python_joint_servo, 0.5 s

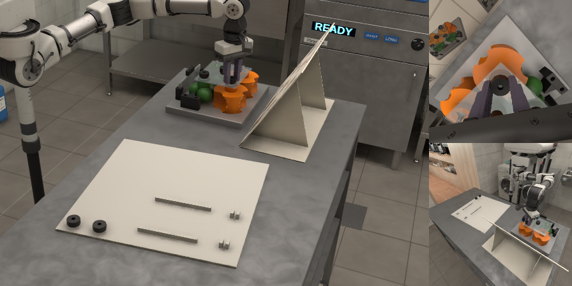R joints -76 102 86 74 80 97 34, 713 381 1003, 0 0 -100, -54 -84 0, 27. Torso joints 622. Base. Camera 1216 -1181 1760, -28 81 -52, 93 36 5
arm.servo_j([-1.334, 1.773, 1.501, 1.285, 1.397, 1.691, 0.597])
arm.gripper.move(0.027)
torso.move(0.622)
base.move(0.000, 0.000, 0.000)

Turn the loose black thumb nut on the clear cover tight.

arm.servo_j([-1.328, 1.748, 1.465, 1.288, 1.440, 1.724, 1.727])
arm.gripper.move(0.021)
